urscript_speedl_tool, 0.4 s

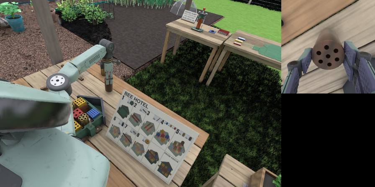R -154 695 866, 0 100 0, 36 0 -93, 55. Base. Camera 821, 7 68 73, 99 -10 0

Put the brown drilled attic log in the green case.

speedl(in_tool([-0.100, 0.137, -0.174, 0.01, -0.01, -0.81]), a=5)
rq_move(147)
set_base([0.000, 0.000, 0.000])
